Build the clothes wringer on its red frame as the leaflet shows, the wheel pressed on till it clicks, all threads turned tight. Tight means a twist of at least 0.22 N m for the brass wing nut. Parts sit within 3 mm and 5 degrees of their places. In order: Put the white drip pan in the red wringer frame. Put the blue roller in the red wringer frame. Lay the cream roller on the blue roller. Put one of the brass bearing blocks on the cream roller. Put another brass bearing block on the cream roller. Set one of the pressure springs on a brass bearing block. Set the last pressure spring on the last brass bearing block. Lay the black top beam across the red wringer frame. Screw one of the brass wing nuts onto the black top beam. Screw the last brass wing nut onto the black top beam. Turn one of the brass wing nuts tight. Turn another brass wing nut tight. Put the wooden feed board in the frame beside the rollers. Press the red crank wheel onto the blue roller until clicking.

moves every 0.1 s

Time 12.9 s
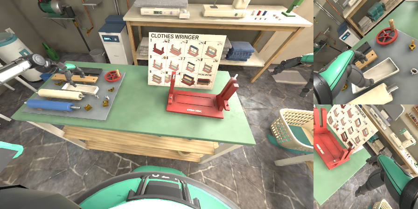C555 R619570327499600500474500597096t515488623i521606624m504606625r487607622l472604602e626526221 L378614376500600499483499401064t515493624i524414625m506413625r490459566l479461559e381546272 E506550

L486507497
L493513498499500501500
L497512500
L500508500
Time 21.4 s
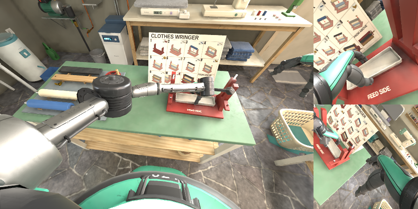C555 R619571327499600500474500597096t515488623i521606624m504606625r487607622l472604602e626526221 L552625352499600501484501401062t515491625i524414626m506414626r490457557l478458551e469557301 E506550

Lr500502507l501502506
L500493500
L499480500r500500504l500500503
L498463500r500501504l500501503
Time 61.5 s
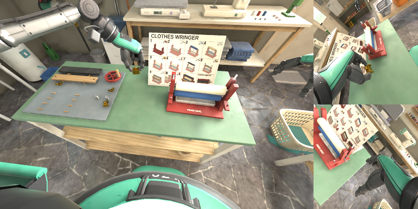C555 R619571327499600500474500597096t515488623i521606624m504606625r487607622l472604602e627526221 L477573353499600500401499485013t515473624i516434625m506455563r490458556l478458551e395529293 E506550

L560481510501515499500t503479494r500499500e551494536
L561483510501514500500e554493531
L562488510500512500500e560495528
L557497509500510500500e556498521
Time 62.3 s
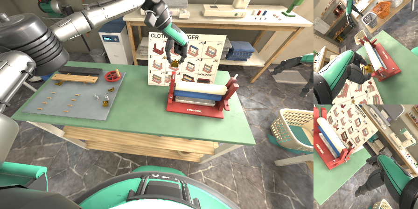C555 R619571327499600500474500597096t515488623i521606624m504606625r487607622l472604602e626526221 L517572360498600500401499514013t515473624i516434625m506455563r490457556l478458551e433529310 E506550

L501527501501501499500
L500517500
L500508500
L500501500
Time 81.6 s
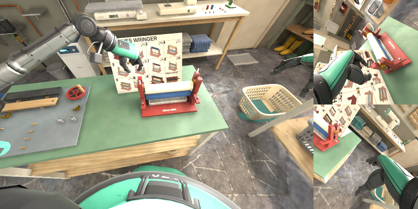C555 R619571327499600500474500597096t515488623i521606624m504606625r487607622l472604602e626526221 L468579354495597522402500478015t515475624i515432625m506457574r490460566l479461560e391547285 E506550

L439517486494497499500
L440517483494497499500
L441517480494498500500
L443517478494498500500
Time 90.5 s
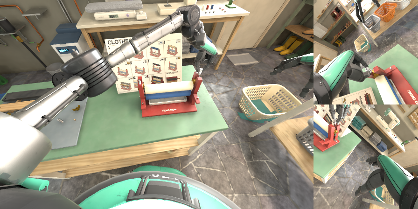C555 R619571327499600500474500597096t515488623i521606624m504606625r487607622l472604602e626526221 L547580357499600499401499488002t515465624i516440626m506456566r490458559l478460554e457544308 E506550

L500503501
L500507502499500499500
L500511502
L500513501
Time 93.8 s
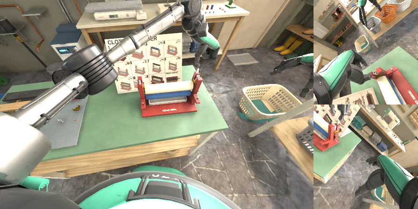C555 R619571327499600500474500597096t515488623i521606624m504606625r487607622l472604602e626526221 L547574358500600498401500488014t515473624i515432626m506457574r490460566l479461559e458542308 E506550

B499503499
B497512500
B494526500
B491538501
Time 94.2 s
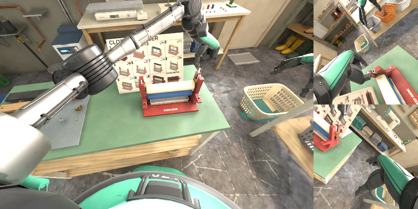C555 R619572327498600500475500597096t515488623i521606624m504606625r487607622l472604602e624526221 L546575358499600498401499488014t515473624i515432626m506457574r490460566l479461560e456542308 E506550

B489547501
B488551502
B488552502
B489547501
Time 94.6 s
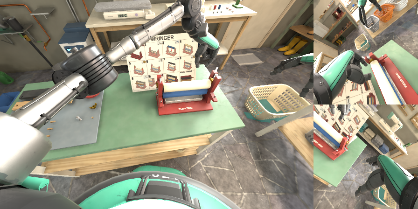C555 R619570327499600500474500597096t515488623i521606624m504606625r487607622l472604602e627526221 L547574358500600498401500488014t515473624i515432626m506457574r490460566l479461560e459542309 E506550

B491539501
B493527501
B496514501
hold
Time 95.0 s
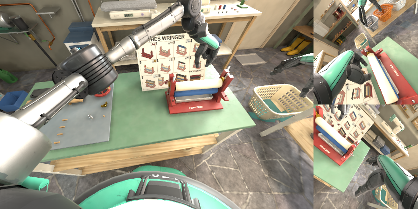C555 R619570327500600500474500597096t515488623i521606624m504606625r487607622l472604602e628526221 L547574358501600498401501488014t515473624i515432626m506457574r490460566l479461560e460542309 E506550

hold
hold
hold
hold
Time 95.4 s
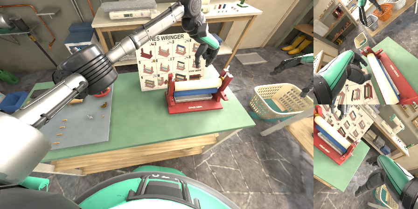C555 R619571327499600500475500597096t515488623i521606624m504606625r487607622l472604602e626526221 L547575358500600498401500488014t515473624i515432626m506457574r490460566l479461560e458542308 E506550

hold
L500500500
hold
hold
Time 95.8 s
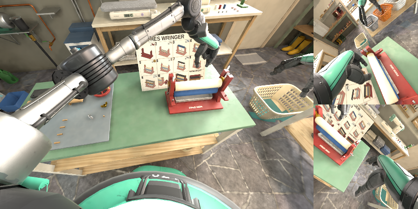C555 R619571327499600500474500597096t515488623i521606624m504606625r487607622l472604602e626526221 L547574358500600498401500488014t515473624i515432626m506457574r490460566l479461560e458542308 E506550

hold
L486498497t500501500
L472497495500499500500
L454502495
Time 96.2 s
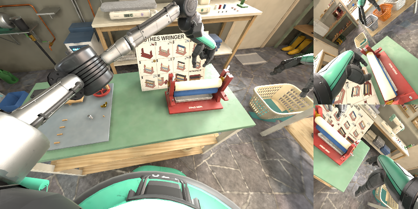C555 R619571327499600500474500597096t515488623i521606624m504606625r487607622l472604602e626526221 L542574357500600499401500487014t515474624i515432626m506457574r490460566l479461560e452544309 E506550

L443508496500498500500
L435513499
L435514501499498500500e444513489
L435516503499497501500
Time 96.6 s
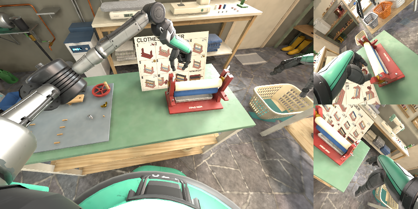C555 R619571327499600500474500597096t515488623i521606624m504606625r487607622l472604602e627526221 L518578356501600499401501485015t515474624i515432626m506457574r490460566l479461560e430551307 E506550

L435517504500497501500
L435517503500497501500
L435517500499497500500
L436517496499497500500
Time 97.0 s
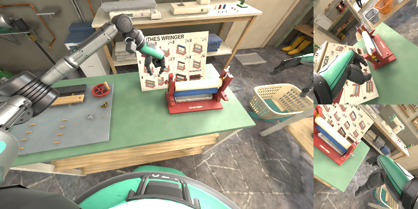C555 R619571327499600500474500597096t515488623i521606624m504606625r487607622l472604602e626526221 L492585357500600499402500480015t515474624i515432626m506457574r490460566l479461560e411554298 E506550

L436518492500497501500
L438518486500497501500e455496466
L439517482
L440517477499498500500
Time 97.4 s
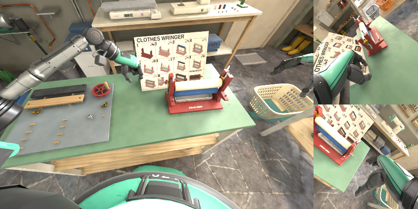C555 R619571327499600500474500597096t515488623i521606624m504606625r487607622l472604602e626526221 L467592352500600500403500476015t515474624i515432626m506457574r490460566l479461560e393554284 E506550

L442517474499497500500
L443517472499497501500
L444517471500498501500
L445518470500498500500
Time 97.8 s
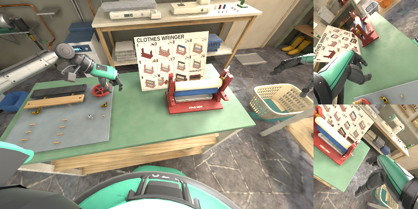C555 R619571327499600500474500597096t515488623i521606624m504606625r487607622l472604602e627526221 L444599341499600500404499473015t515474624i515432626m506457574r490460566l479461560e378546266 E506550

L446519470499498500500
L445521471499498500500
L446523473
L450525478500498500500
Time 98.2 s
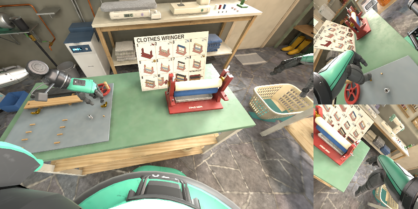C555 R619571327499600500474500597096t515488623i521606624m504606625r487607622l472604602e627526221 L422607329499600500404499471015t515474624i515432626m506457574r490460566l479461560e371530252 E506550

L458526483
L470523490
L483519494
L493511498
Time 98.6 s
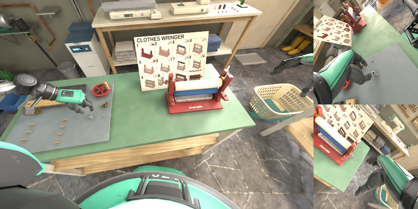C555 R619571327499600500474500597096t515488623i521606624m504606625r487607622l472604602e627526221 L409616324499600500405499469015t515474624i515432626m506457574r490460566l479461560e371526249 E506550

hold
L500500500500499501500
hold
hold
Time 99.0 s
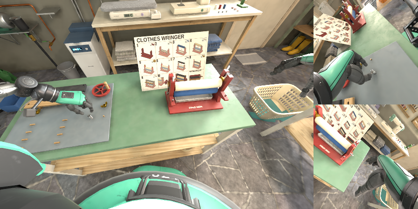C555 R619571327499600500474500597096t515488623i521606624m504606625r487607622l472604602e626526221 L409617324498600500405498469015t515474624i515432626m506457574r490460566l479461560e371526249 E506550

hold
L499509498
L498517497
L498522498
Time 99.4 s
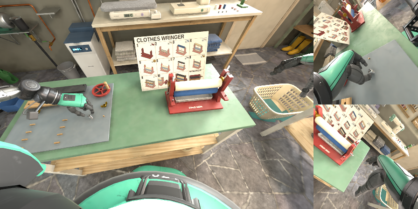C555 R619571327499600500474500597096t515488623i521606624m504606625r487607622l472604602e626526221 L408621323498600499405498469015t515474624i515432626m506457574r490460566l479461560e371528250 E506550

L499518500t500497500i500505499
L500512500500500500500t500495500i500507499
L500505500i500506500
Lt500496500i500504500
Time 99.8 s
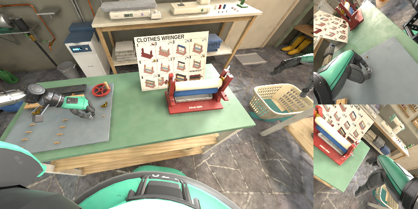C555 R619571327499600500474500597096t515488623i521606624m504606625r487607622l472604602e627526221 L408626323498600499405498469007t515470624i515438626m506457574r490460566l479461560e371531251 E506550

Lt500496500i501504500
Lt500496500i501505500
L500500500t500496500i501505500
Lt500498499i500502499
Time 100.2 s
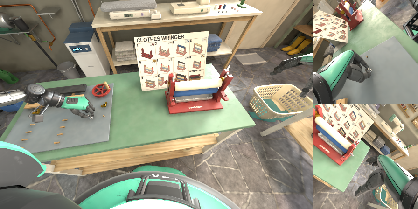C555 R619571327499600500474500597096t515488623i521606624m504606625r487607622l472604602e626526221 L408626323498600499405498469003t515468625i516441626m506457574r490460566l479461560e371531251 E506550

Lt501494498i501506498m500500498r500500498l500500499
Lt501489496i501510496m500500497r500500497l500500497
hold
Lt501489497i502511496m500500497r500500497l501500497
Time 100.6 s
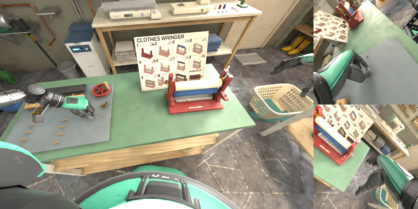C555 R619571327499600500474500597096t515488623i521606624m504606625r487607622l472604602e627526221 L408626323498600499405498469002t515466624i516442625m506457572r490460564l479460557e371531251 E506550

L500492500m500500497r500500497
L501480500m500500497l501499498
L506465501500501500500m500500497r500500497l500500498
L514454504
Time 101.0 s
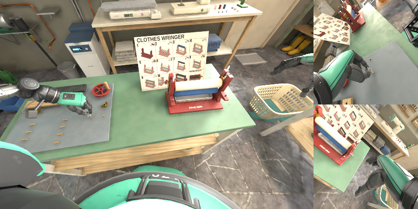C555 R619571327499600500474500597096t515488623i521606624m504606625r487607622l472604602e627526221 L410616323498600499405498469002t515466624i517442625m506456568r490460560l479460554e371527250 E506550

L525449507500502500500t502489497m500500497r500499497l500500498
L537451511500502500500
L545456513499503499500m500500497r500499498l500499498
L549461514
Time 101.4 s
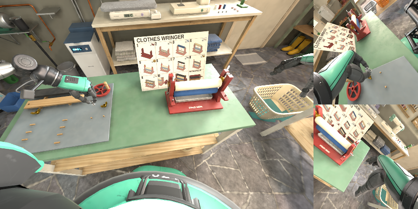C555 R619571327499600500474500597096t515488623i521606624m504606625r487607622l472604602e626526221 L425597328499600499404499472002t515466624i517442625m506456565r490459558l479459552e371525250 E506550

L551465515500502499500m500499498r500499498
L554467515500503500500e510538531
L556469516500503499500t503489497i501510497m500499499r499499499l500499499
L558470517500504499500
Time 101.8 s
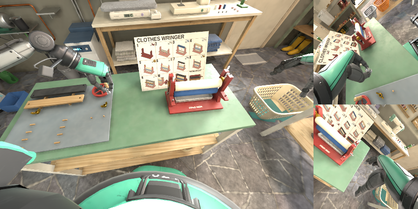C555 R619571327499600500474500597096t515488623i521606624m504606625r487607622l472604602e627526221 L447585335500600499403499475002t515466624i517442625m506455563r490458556l478459551e375540262 E506550

L559473517500504500500
L559473517501504500500r500499499
L559474517501504500500
L559475517501504500500
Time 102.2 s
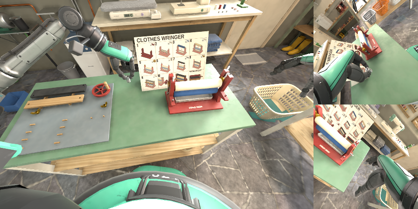C555 R619571327499600500474500597096t515488623i521606624m504606625r487607622l472604602e627526221 L470574342500600499402499481002t516466624i516442626m506455563r490457556l478458551e389551282 E506550

L561477517500503500500e547500546
L561479518500503499500
L561482518501503499500
L562486518501503499500
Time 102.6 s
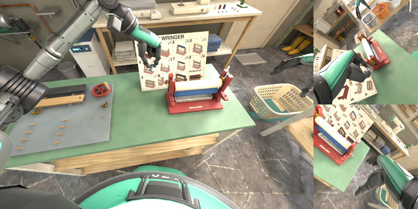C555 R619571327499600500474500597096t515488623i521606624m504606625r487607622l472604602e626526221 L495566349500600499401500486002t516466624i516442626m506455563r490457555l478458551e409550299 E506550

L559494516501502500500
L552504514501502500500
L538517511
L522529507501501499500
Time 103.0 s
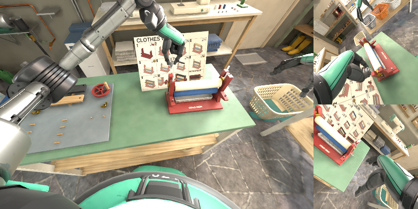C555 R619571327499600500474500597096t515488623i521606624m504606625r487607622l472604602e626526221 L514569354499600499401499488002t516466624i516442626m507455563r490457555l478458551e427548307 E506550

L509534504
L502530501
L499520500
L499510500
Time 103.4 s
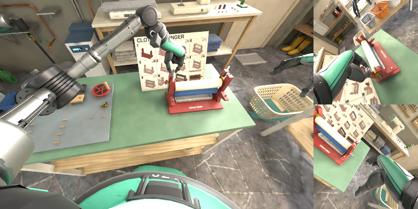C555 R619571327499600500474500597096t515488623i521606624m504606625r487607622l472604602e627526221 L515580355500600500401500489002t516466624i516442626m506455563r490457555l478458551e429553305 E506550

hold
hold
hold
L499503498
L499506497
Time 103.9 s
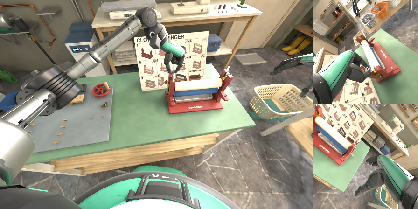C555 R619571327499600500474500597096t515488623i521606624m504606625r487607622l472604602e626526221 L515580355500600500401500489002t516466624i516442626m507455563r490457555l478458551e428554305 E506550

L499511498
L499513499e497503498
L500514500e497503498
L500514500
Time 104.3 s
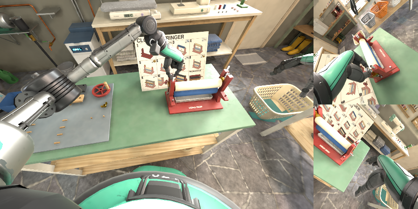C555 R619571327499600500475500597096t515488623i521606624m504606625r487607622l472604602e626526221 L515585354500600500401500488002t516466624i516442626m506455563r490457555l478458551e427555304 E506550

L500514499
L500512499
L500507500
hold
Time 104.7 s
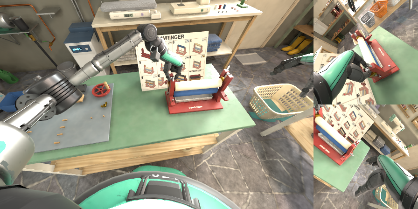C555 R619571327499600500474500597096t515488623i521606624m504606625r487607622l472604602e626526221 L515590354500600500401500489002t516466624i516442626m507455563r490457555l478458551e427557303 E506550

hold
hold
Lt501495499i501506498
L500499500t500499500i500501500
Lt500501500i500499500
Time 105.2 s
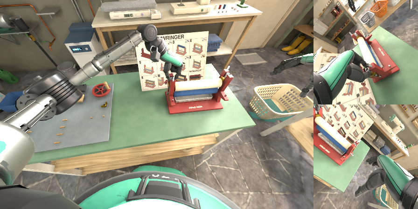C555 R619571327499600500474500597096t515488623i521606624m504606625r487607622l472604602e626526221 L515590354500600500401500489003t516467624i516441626m506455563r490457555l478458551e427557303 E506550

Lt500501500i500498500
Lt500502500i499498500
Lt500502500i499497500
Lt500506500i499493500m500502503r500500503l500501503
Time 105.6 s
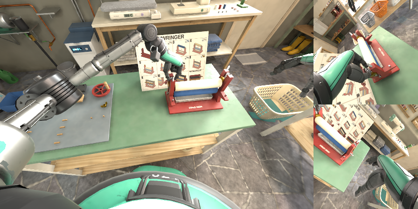C555 R619571327499600500474500597096t515488623i521606624m504606625r487607622l472604602e626526221 L515590354500600500401500489007t516469625i516439626m507455563r490457555l478458551e427557303 E506550

Lt500505500m500502505r500501504
Lm500501507r500502507l501502506
Lr500501504l500501504
L500496500m500500503r500500504l500500503
